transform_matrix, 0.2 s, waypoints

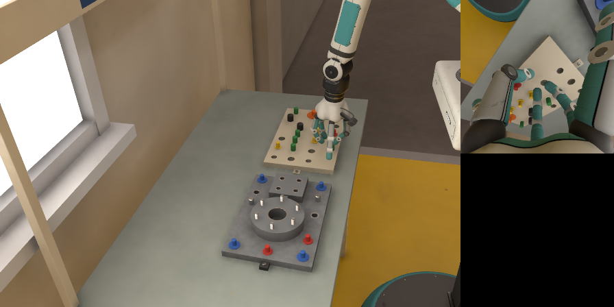R 437 -156 90, 6 -2 -100, 95 -29 7, 28, tips 0 -22 147, 112 -36 129, 13 18 146, -13 18 147, -111 -36 131. Base. Camera 439 1168 942, 20 -80 -56, -98 -19 -8
matrix: 0.294 0.954 0.064 0.437 0.956 -0.293 -0.018 -0.156 0.002 0.066 -0.998 0.090; gripper: 0.028; thumb: 0.000 -0.022 0.147; index: 0.112 -0.036 0.129; middle: 0.013 0.018 0.146; ring: -0.013 0.018 0.147; little: -0.111 -0.036 0.131
base: 0.000 0.000 0.000

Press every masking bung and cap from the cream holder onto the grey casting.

matrix: 0.252 0.965 0.067 0.432 0.968 -0.251 -0.018 -0.203 -0.001 0.069 -0.998 0.088; thumb: 0.000 -0.021 0.146; middle: 0.013 0.017 0.146; ring: -0.012 0.017 0.146; little: -0.114 -0.037 0.128
